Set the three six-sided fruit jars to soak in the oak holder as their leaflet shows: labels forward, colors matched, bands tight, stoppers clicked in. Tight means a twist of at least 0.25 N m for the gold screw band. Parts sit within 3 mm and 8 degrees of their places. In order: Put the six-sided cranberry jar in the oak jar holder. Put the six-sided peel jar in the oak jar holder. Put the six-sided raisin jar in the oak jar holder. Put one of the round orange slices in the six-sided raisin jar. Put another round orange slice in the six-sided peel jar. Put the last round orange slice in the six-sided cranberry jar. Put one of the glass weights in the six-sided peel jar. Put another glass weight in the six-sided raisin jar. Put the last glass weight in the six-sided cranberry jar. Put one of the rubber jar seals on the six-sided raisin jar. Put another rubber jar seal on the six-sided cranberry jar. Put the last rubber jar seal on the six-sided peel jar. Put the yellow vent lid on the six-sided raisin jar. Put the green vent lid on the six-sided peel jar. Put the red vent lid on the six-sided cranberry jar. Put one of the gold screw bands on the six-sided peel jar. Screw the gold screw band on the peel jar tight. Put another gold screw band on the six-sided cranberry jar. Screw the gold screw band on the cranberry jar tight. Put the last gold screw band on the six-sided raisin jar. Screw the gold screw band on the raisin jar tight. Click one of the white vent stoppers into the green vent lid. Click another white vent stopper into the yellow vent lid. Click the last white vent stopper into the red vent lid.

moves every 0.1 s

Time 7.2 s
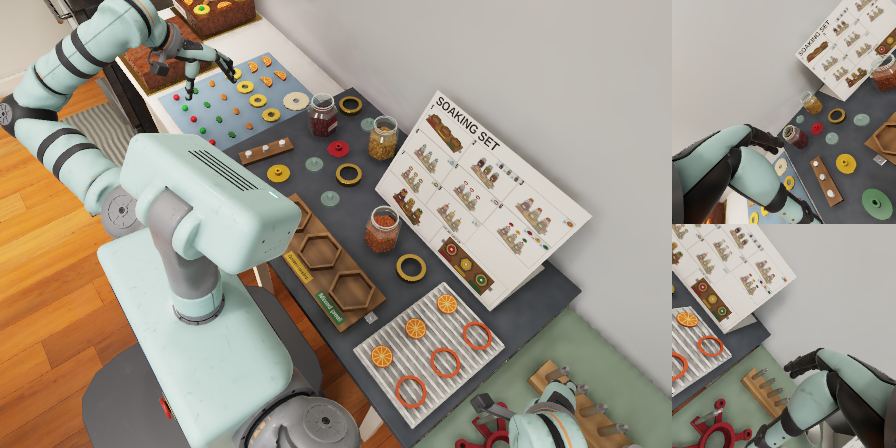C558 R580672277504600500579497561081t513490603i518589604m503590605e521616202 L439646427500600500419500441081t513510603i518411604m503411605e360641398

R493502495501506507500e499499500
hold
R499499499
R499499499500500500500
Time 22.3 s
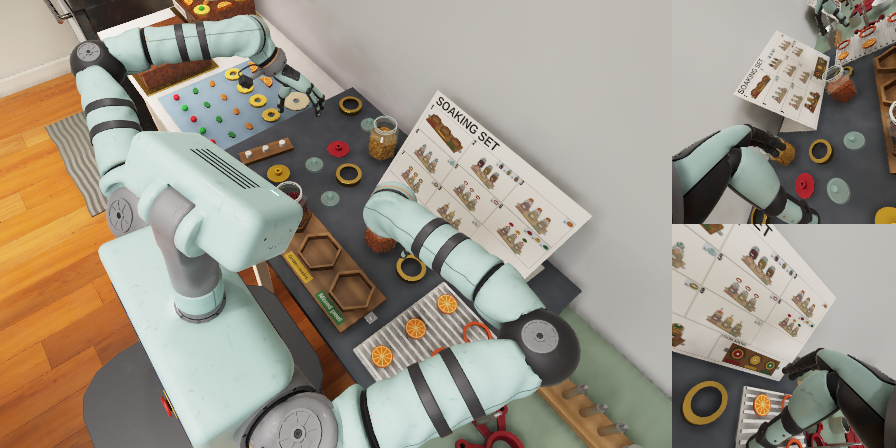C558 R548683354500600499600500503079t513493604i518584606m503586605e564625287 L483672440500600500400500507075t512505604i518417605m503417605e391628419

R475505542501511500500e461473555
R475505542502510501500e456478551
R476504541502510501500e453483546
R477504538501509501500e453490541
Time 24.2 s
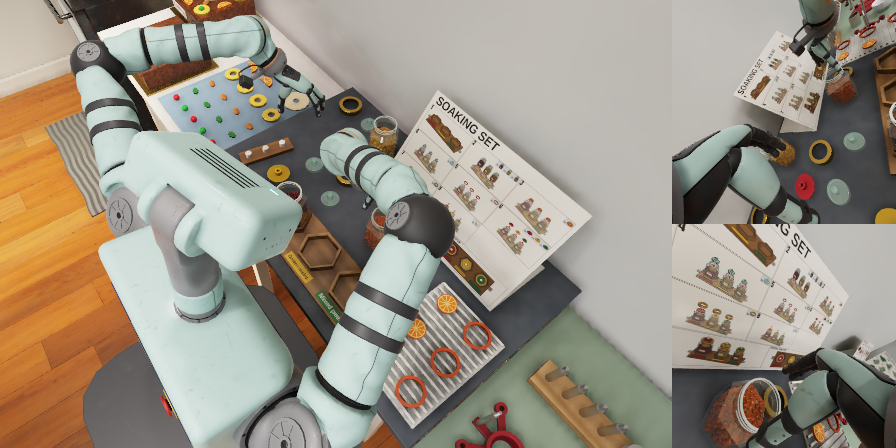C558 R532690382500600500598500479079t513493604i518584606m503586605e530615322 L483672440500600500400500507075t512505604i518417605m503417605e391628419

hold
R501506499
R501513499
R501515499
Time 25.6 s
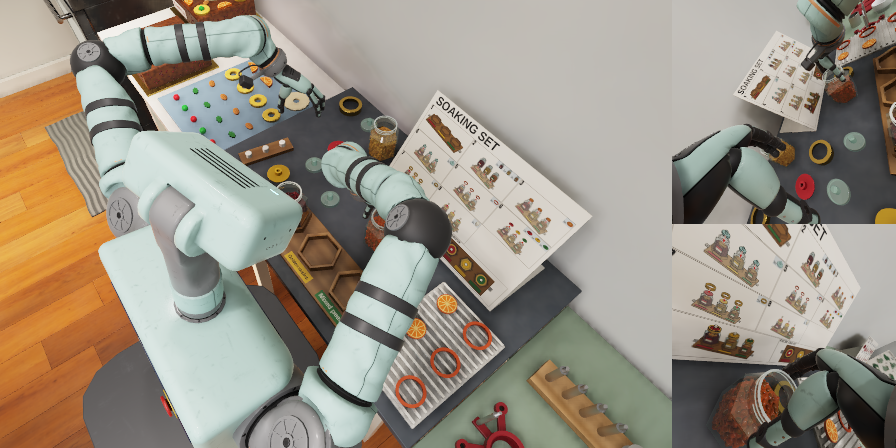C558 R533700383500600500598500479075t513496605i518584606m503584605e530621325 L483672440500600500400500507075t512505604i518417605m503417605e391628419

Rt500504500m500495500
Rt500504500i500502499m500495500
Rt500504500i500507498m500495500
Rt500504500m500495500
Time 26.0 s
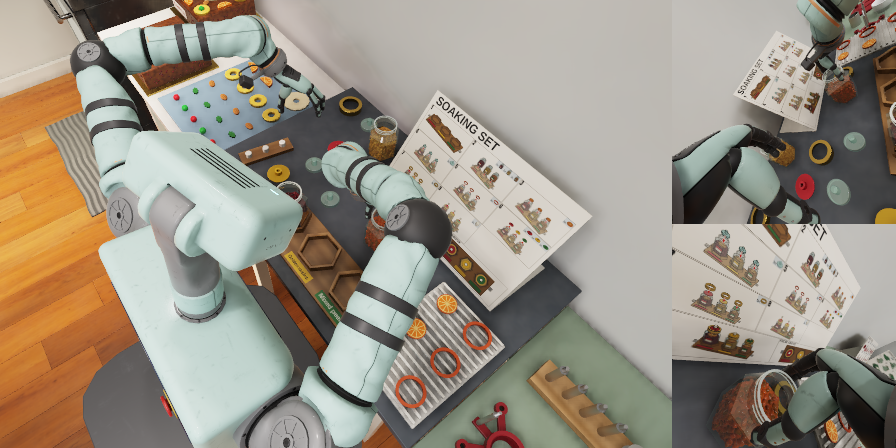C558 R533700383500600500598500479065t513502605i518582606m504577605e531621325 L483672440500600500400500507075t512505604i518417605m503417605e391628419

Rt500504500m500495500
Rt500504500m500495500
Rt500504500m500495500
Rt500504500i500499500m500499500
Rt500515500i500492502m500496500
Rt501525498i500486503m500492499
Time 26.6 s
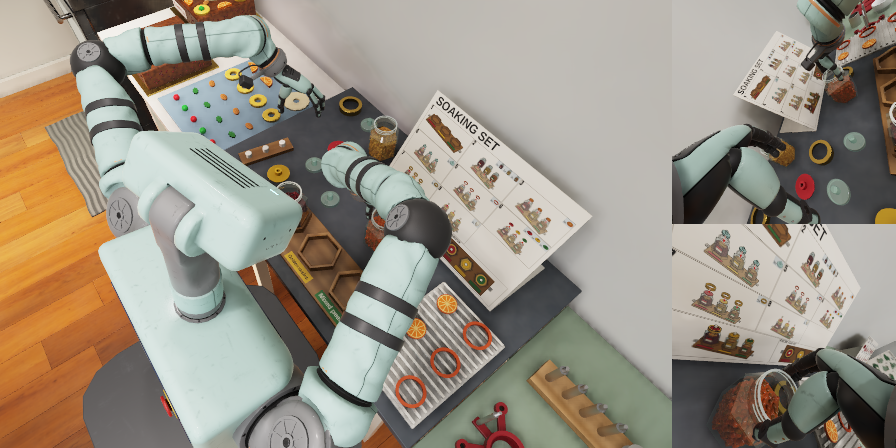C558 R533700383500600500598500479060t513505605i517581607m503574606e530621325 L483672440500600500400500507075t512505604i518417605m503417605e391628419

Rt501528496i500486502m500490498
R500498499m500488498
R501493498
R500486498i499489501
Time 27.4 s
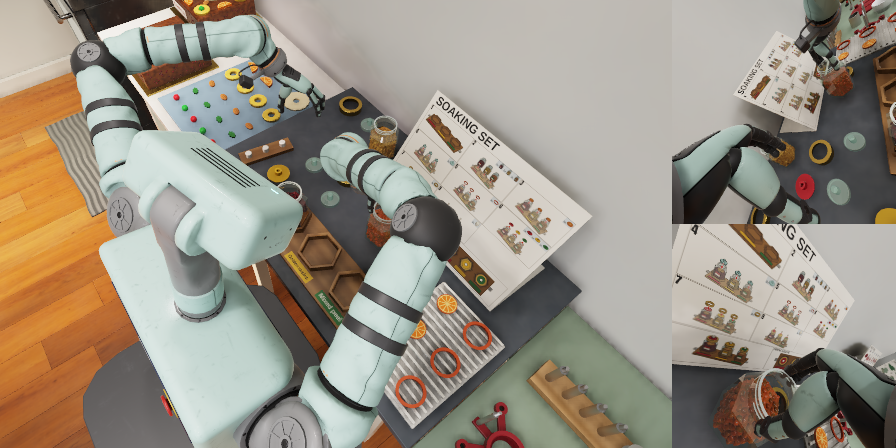C558 R532690382500600500599500488056t513507605i518577607m503574605e532614320 L483672440500600500400500507075t512505604i518417605m503417605e391628419

R496495491500482500500
R497495491499482500500e518502488
R496495491499482500500
R496495491500482501500
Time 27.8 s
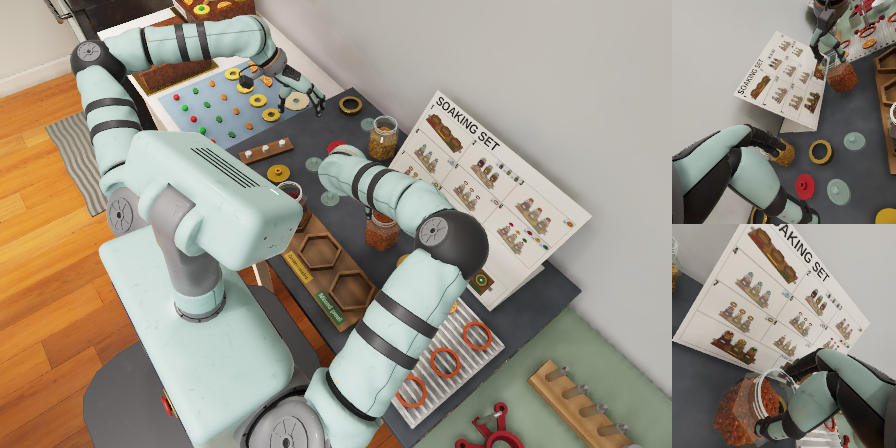C558 R531689378500600500599500516056t513507605i518577607m503574605e539614314 L483672440500600500400500507075t512505604i518417605m503417605e391628419

R495495491500482500500
R496496491500482500500
R496495491500482500500
R496495491500482501500
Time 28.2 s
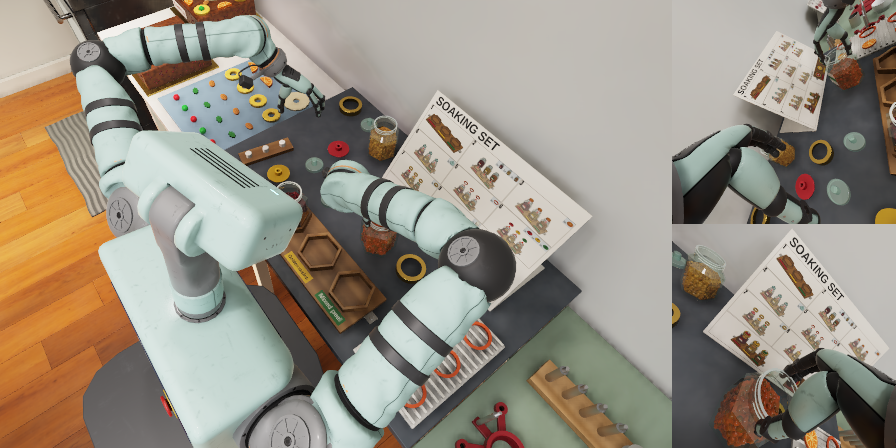C558 R529688375500600500590500543056t513507605i518577607m503574605e547615308 L483672440500600500400500507075t512505604i518417605m503417605e391628419

R496495491500482501500
R496495491500482500500
R496496491500481500500
R496496491500481500500
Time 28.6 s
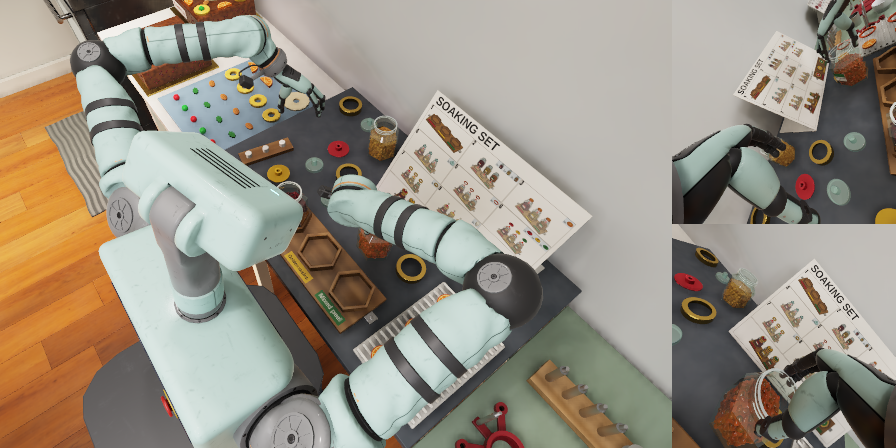C558 R527688372500600500574500567055t513507605i518577607m503574605e554618301 L483672440500600500400500507075t512505604i518417605m503417605e391628419

R496496491500482500500
R496497491500482500500
R496497491500482501500
R496497491500482501500
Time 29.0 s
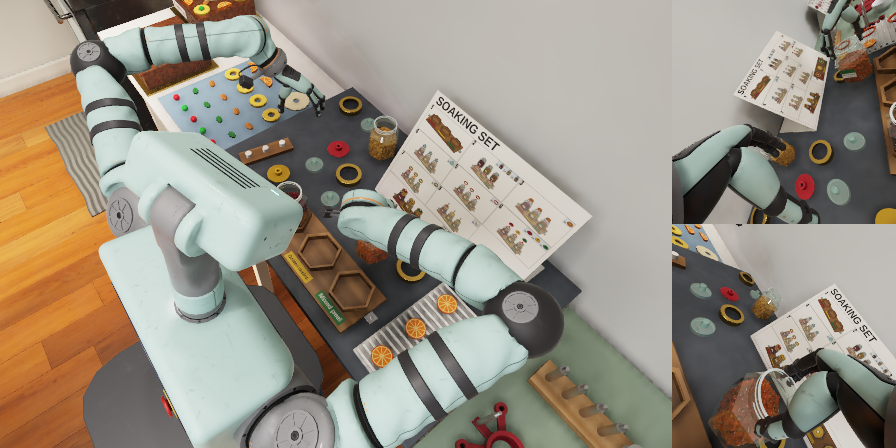C558 R526687369500600500553500585055t513507605i518577607m503574605e560623293 L483672440500600500400500507075t512505604i518417605m503417605e391628419

R496497491500482500500
R495497491500482500500
R496497492500482500500
R496497491500482501500
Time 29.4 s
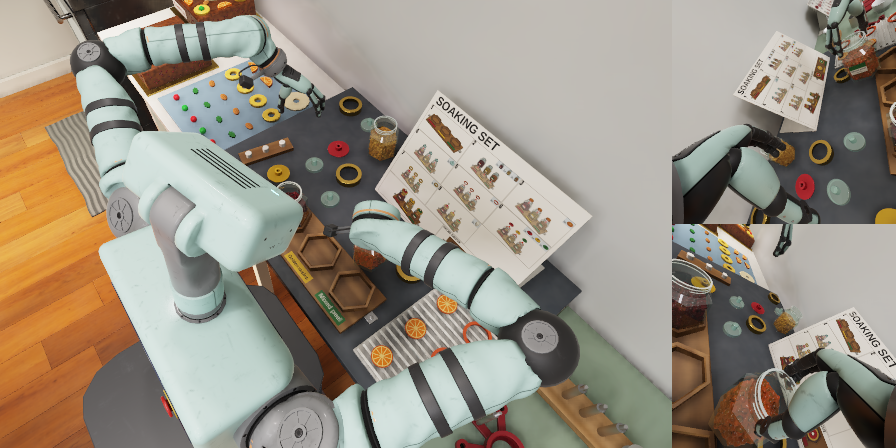C558 R524687365501600500527500596055t513507605i518577607m503574605e565627287 L483672440500600500400500507075t512505604i518417605m503417605e391628419

R496497491500482501500
R496497491500482500500
R496497491500481500500
R495497492500481500500
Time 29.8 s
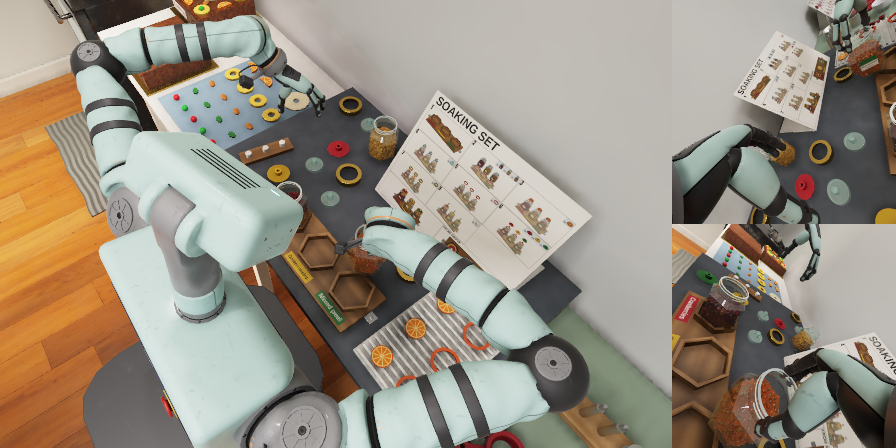C558 R522687362500600500499500600055t513507605i518577607m503574605e568631280 L483672440500600500400500507075t512505604i518417605m503417605e391628419

R496497491500482500500
R496497491500482501500
R496497491500482501500
R496497491500482500500
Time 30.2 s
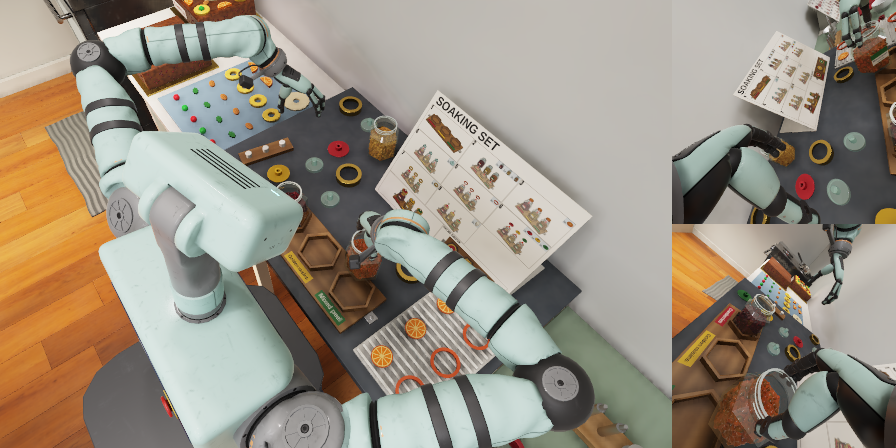C558 R521687359500600500471500596055t513507605i518577607m503574605e569635276 L483672440500600500400500507075t512505604i518417605m503417605e391628419

R496497491500481500500
R496497492500481500500
R496497492500482500500
R496497491500482500500t500526495i498491500m502488498
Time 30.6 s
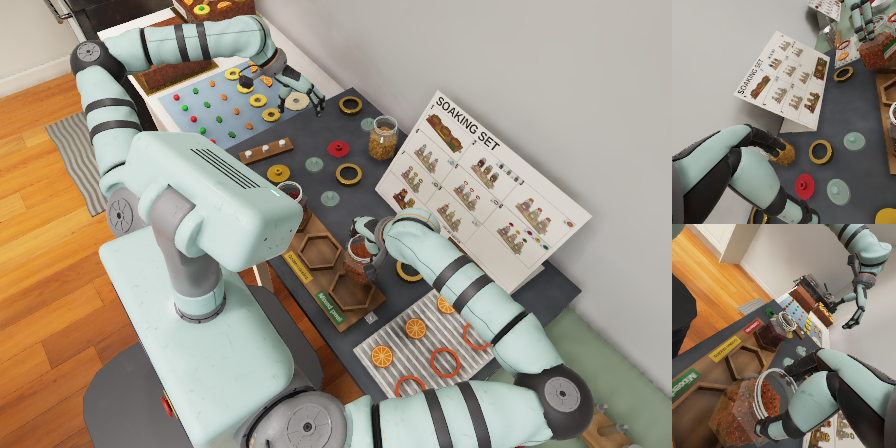C558 R519687356500600500446500584055t513507605i518577607m503574605e570638274 L483672440500600500400500507075t512505604i518417605m503417605e391628419

R496497491500482500500
R495497491500482500500
R495497491500481500500
R496497492500481500500
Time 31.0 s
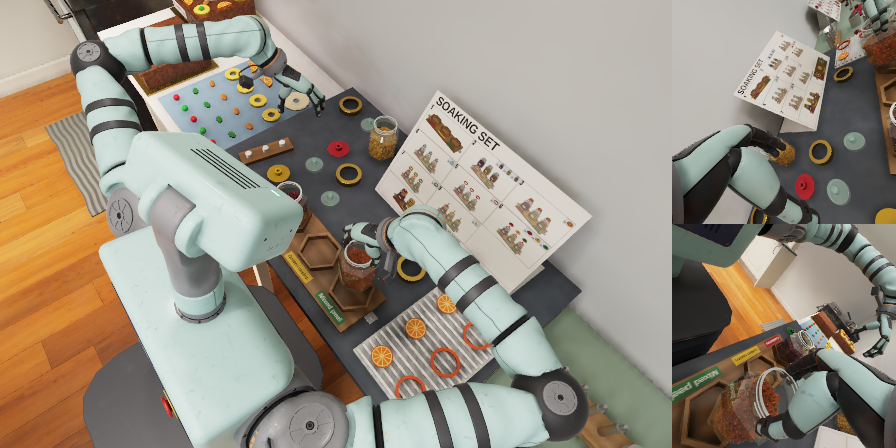C558 R517686352500600500424500565055t513509605i517577607m504575605e571643275 L483672440500600500400500507075t512505604i518417605m503417605e391628419

R496497492500482500500
R496497491500482500500
R496497491500482500500
R496497492500484500500
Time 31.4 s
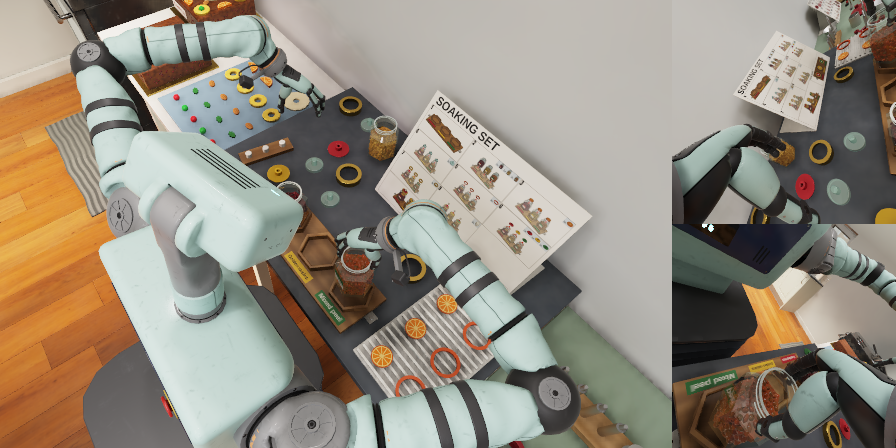C558 R516686349500600501409500541055t513509605i517577607m504575605e571646277 L483672440500600500400500507075t512505604i518417605m503417605e391628419

R497498493499487500500
R497500494500489500500
R498503496500492500500
R499506497500496500500
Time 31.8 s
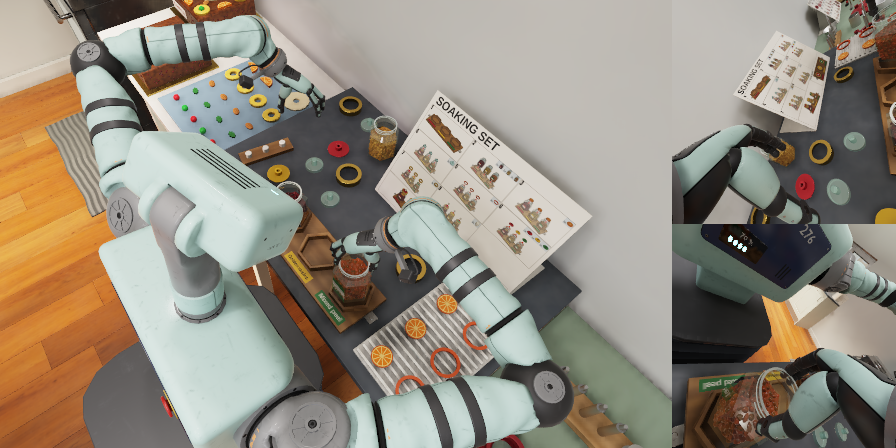C558 R515688347500600500403500525055t513509605i517577607m504576605e571648279 L483672440500600500400500507075t512505604i518417605m503417605e391628419

hold
R499499498
hold
hold
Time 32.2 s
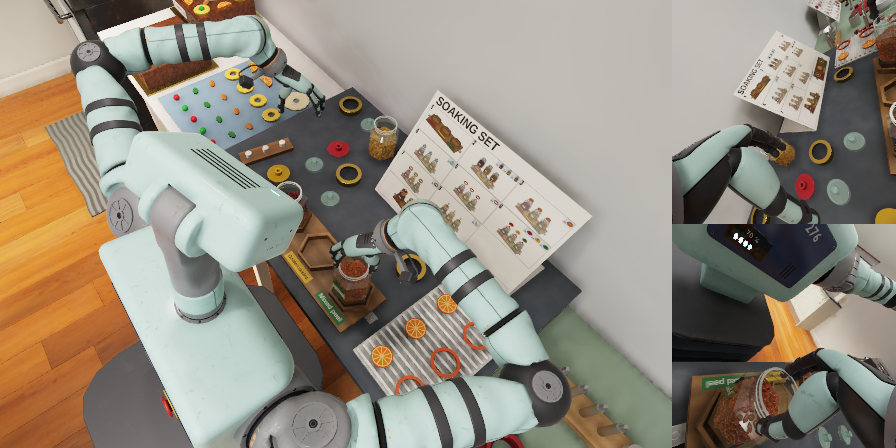C558 R515689347500600500403500524055t513509605i517577607m504576605e571649279 L483672440500600500400500507075t512505604i518417605m503417605e391628419

R499499498500501500500
R500502499500503500500
R500504499
R500505498
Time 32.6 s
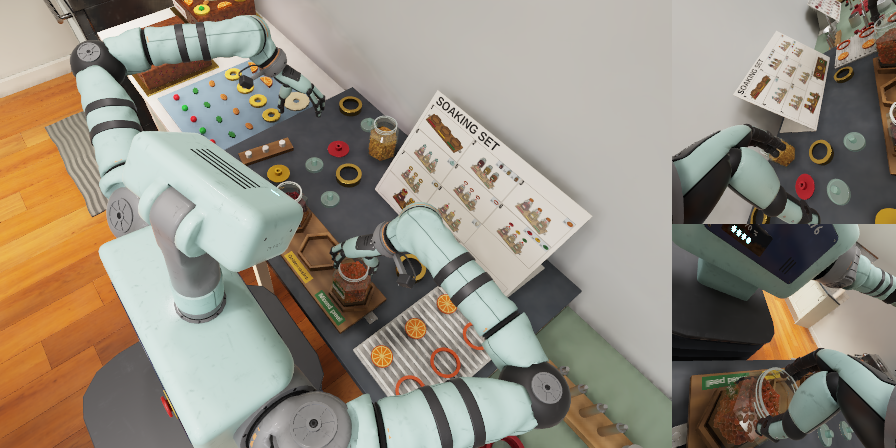C558 R515692347500600500404500527055t513509605i517577607m504576605e571650279 L483672440500600500400500507075t512505604i518417605m503417605e391628419

R500506498
R499507499
R499506499
R500504499
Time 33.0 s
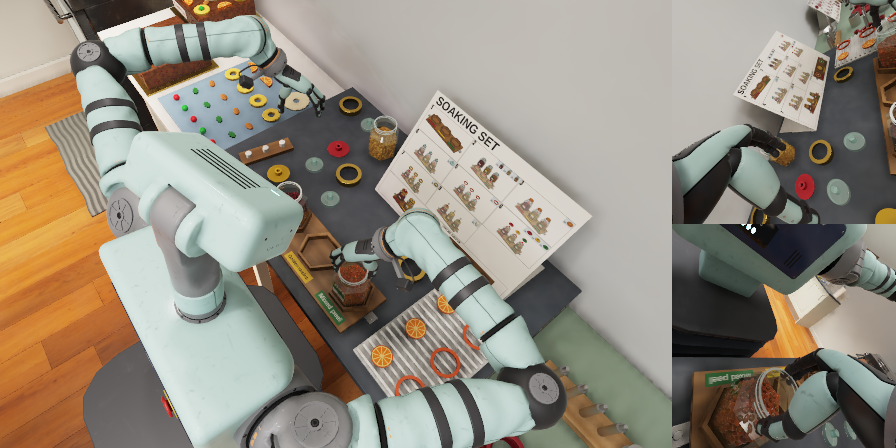C558 R515696347500600500404500527055t513509605i517577607m504575605e571653279 L483672440500600500400500507075t512505604i518417605m503417605e391628419

R500502498
R499501498
hold
hold
R500501499t500519498i500493501m500489499
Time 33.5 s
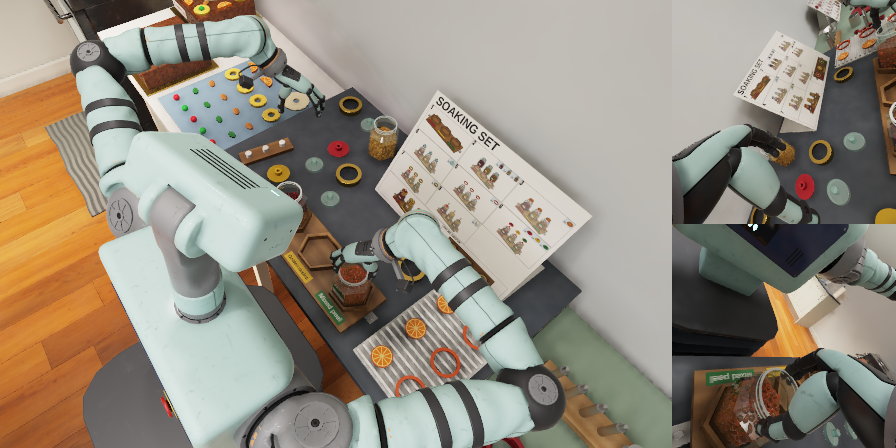C558 R515696347500600500404500527055t512508605i516577607m504575605e571654279 L483672440500600500400500507075t512505604i518417605m503417605e391628419

Rt500506500i500498501m500496500
R499500498t500499500i500501500m500501500
Rt500499500i500501500m500502500
Rt500499500i500501500m500503500
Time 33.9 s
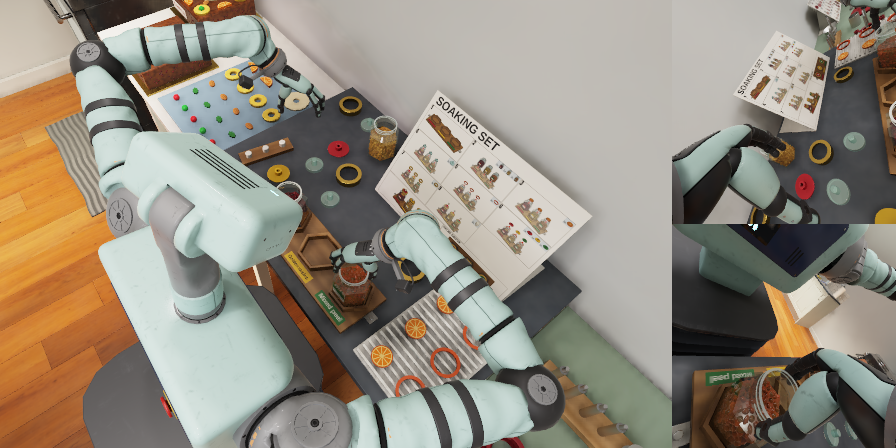C558 R514697347500600500404500527060t512505605i517579607m504576605e571654279 L483672440500600500400500507075t512505604i518417605m503417605e391628419

Rt500499500i500502500m500503500
Rt500494500i500504499m500505500
Rt501488499i500507498m500506500
Rt501491500i501508498m500504500
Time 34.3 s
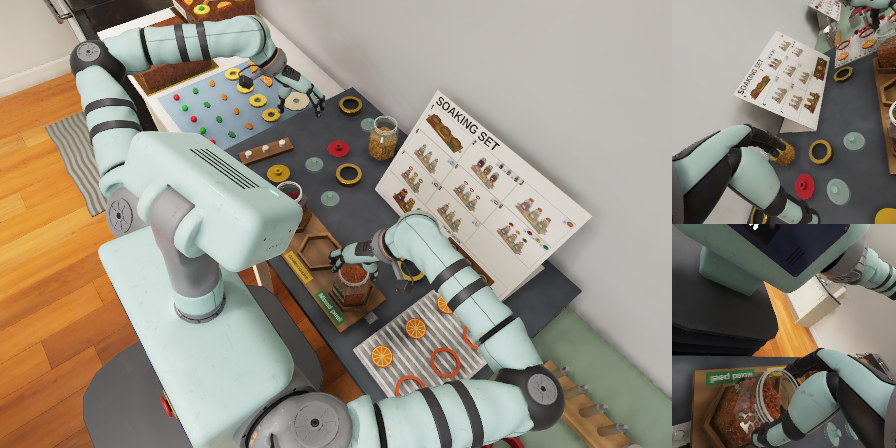C558 R514697347500600500404500527073t512498604i517584606m504582605e571654279 L483672440500600500400500507075t512505604i518417605m503417605e391628419

Ri501508498
Ri501504499
R500494499t500501500
R499489499
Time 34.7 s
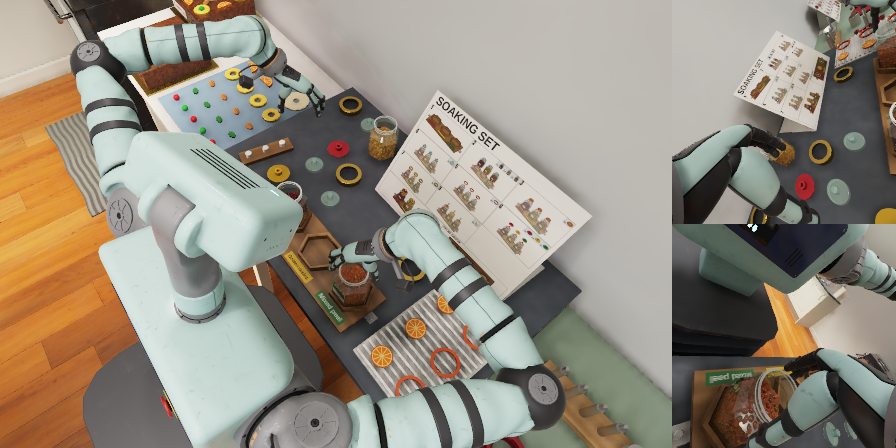C558 R515695347500600500404500527078t513495605i518589604m504583605e571654279 L483672440500600500400500507075t512505604i518417605m503417605e391628419

R499483498i500498501
R500479498i500497501
R500481499i500497501
R500487499i500496501
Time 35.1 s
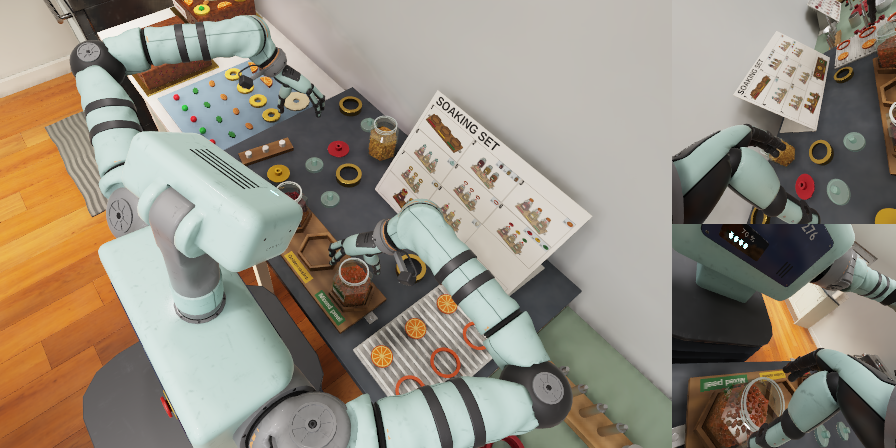C558 R514688347500600500404500527077t513496604i518586605m504583605e571649279 L483672440500600500400500507075t512505604i518417605m503417605e391628419

R500492498i500496500
hold
hold
hold
hold
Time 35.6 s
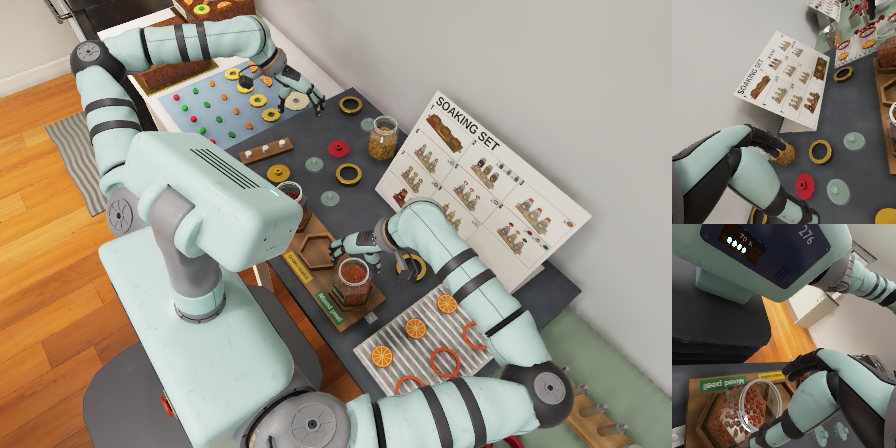C558 R515687347500600500404500527075t513496604i518583605m504583605e571648279 L483672440500600500400500507075t512505604i518417605m503417605e391628419

B500506500
B500516500
B499527500
R496499504 B499538499
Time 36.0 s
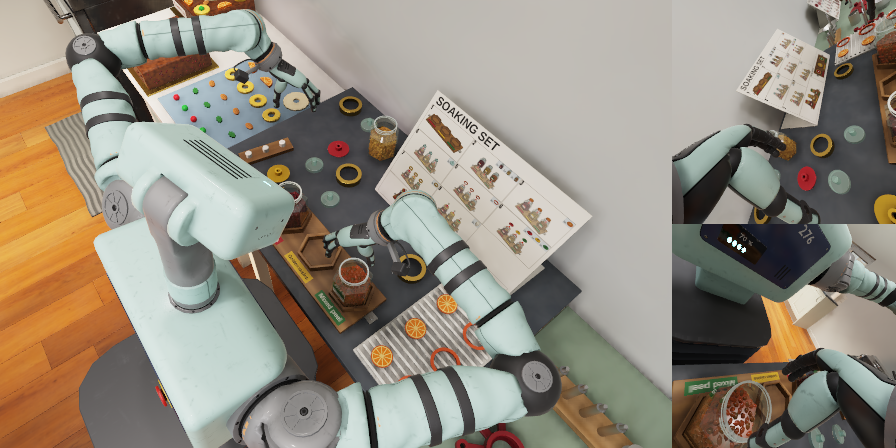C558 R510687353499600501404499527075t513496604i518583605m504583605e567648284 L479672446500600500400500507075t512505604i518417605m503417605e387628424

B499547499
B499554500
B498560500
B498564499
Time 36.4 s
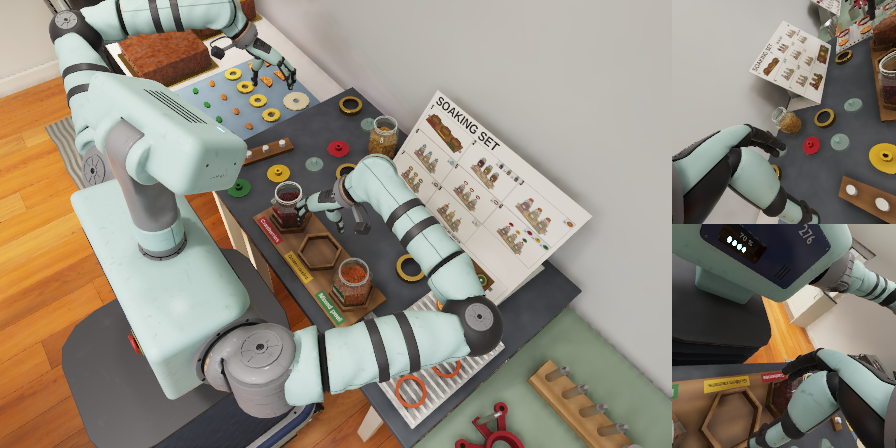C558 R494687373500600500404500527075t513496604i518583605m504583605e552648302 L463672466500600500400500507075t512505604i518417605m503417605e373628442

B498565499
B499564499
B499561500
B498557500
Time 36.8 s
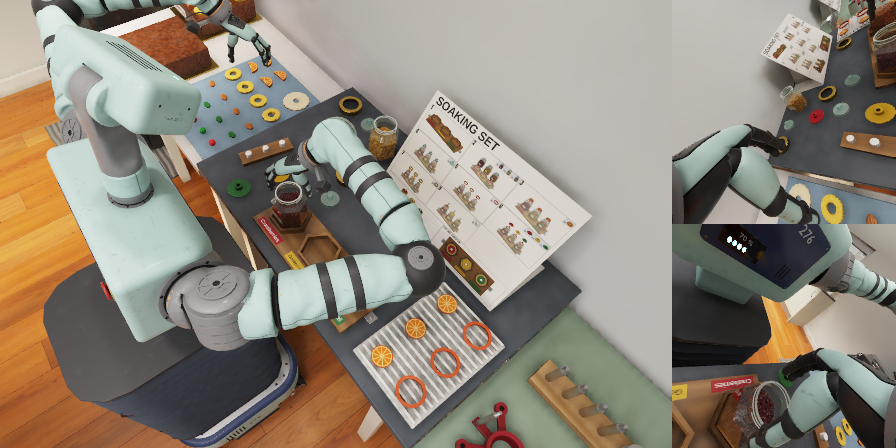C558 R477687396500600500404500527075t513496604i518583605m504583605e535648324 L446673488500600499400500508075t512505604i518417605m503417605e357628465

B498551499
B499542499
B500532500
B500521500
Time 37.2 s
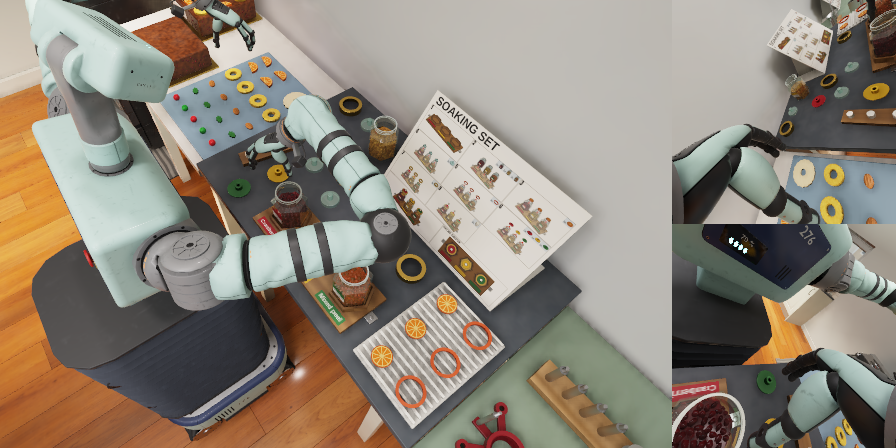C558 R467687409500600500404500527075t513496604i518583605m504583605e524648339 L436673502501600499400501508075t512505604i518417605m503417605e345628480

B499510500
hold
hold
hold
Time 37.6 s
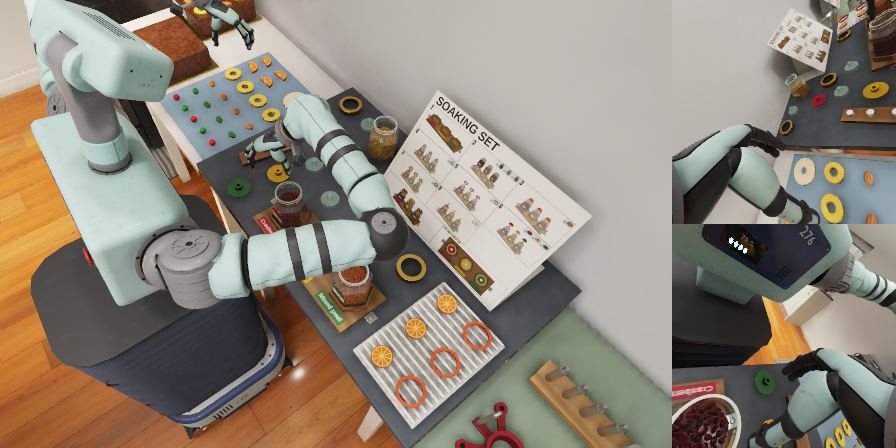C558 R467687409500600500404500527075t513496604i518583605m504583605e522648341 L436672502500600500400500508075t512505604i518417605m503417605e344628482

hold
hold
hold
hold
